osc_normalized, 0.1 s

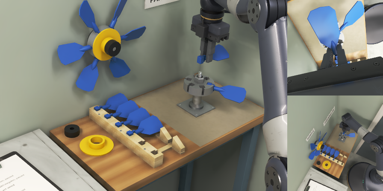R 511 -332 189, 0 0 -100, -99 17 0, 13. Base. Camera -160 814 831, 53 -67 -52, -76 -64 5

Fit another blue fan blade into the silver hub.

[0.006, -0.096, -0.032, 0.000, 0.000, 0.000, 1.00, 0.000, 0.000, 0.000]
